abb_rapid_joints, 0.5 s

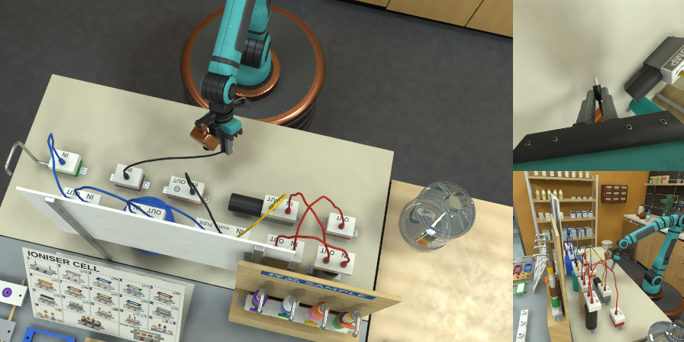R joints -10 -17 130 20 42 16, 538 140 854, 38 30 -87, 21 89 40, 13. Base. Camera 1116 418 2494, -32 -10 -94, -43 90 5
MoveAbsJ [-10.5,-16.5,129.6,19.7,42.3,16.0], vmax, fine, tool0;
g_MoveTo 12.7;
Set_base [0.0,0.0,0.0];

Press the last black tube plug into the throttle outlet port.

MoveAbsJ [-3.8,-15.8,130.0,35.4,31.2,-22.0], vmax, fine, tool0;
g_MoveTo 0.4;
Set_base [-0.2,0.0,0.0];
